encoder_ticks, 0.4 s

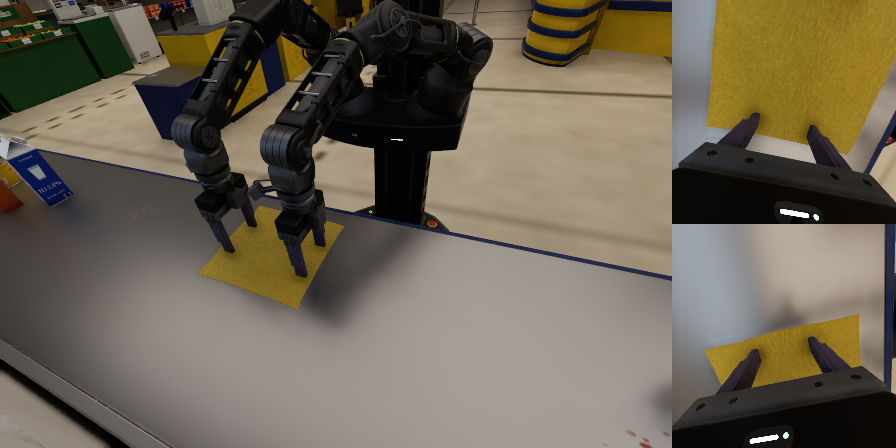R joints -20 58 -36 69 12 58 83, 632 -202 834, 0 0 -100, -100 0 0, 81. L joints -38 78 -48 51 30 69 -82, 639 -5 834, 0 0 -100, -100 0 0, 81. Torso joints 541. Camera 1010 270 1329, -65 -36 -67, -40 91 -10
1820,2712,1642,2836,2181,2709,2997,81,1616,2930,1505,2629,2387,2833,1110,81,541

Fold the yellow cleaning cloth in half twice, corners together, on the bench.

1817,2715,1642,2839,2182,2704,3001,71,1617,2929,1506,2638,2388,2827,1110,61,540
